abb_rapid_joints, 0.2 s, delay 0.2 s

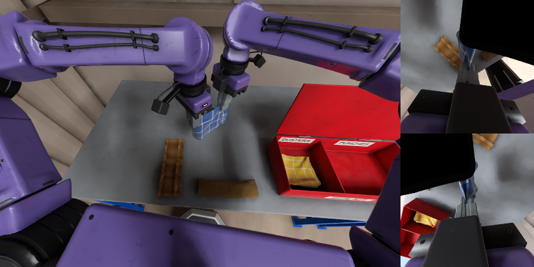R joints 126 19 72 88 -18 -104 -40, 463 -11 267, -7 6 -100, 70 71 0, 4. L joints 133 35 75 115 -23 -102 61, 382 69 268, 2 -2 -100, -70 -71 0, 4. Torso joints 748. Base. Head 9 56. Camera 121 11 601, 55 8 -83, 15 -99 0
T_ROB_R: MoveAbsJ [126.4,18.7,72.3,88.3,-18.2,-103.7,-40.0], vmax, fine, tool0;
T_ROB_R: g_MoveTo 3.9;
T_ROB_L: MoveAbsJ [133.4,34.7,74.6,114.7,-22.8,-102.0,61.1], vmax, fine, tool0;
T_ROB_L: g_MoveTo 3.7;
Set_torso [747.6];
Set_base [0.0,0.0,0.0];
Set_head [8.7,56.1];

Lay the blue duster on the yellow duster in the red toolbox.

T_ROB_R: MoveAbsJ [126.5,18.7,72.3,88.4,-18.3,-103.6,-39.9], vmax, fine, tool0;
T_ROB_R: g_MoveTo 0.0;
T_ROB_L: MoveAbsJ [133.5,34.8,74.6,114.8,-22.8,-102.0,61.1], vmax, fine, tool0;
T_ROB_L: g_MoveTo 0.0;
Set_base [-0.1,0.0,-14.3];
Set_head [8.7,55.9];
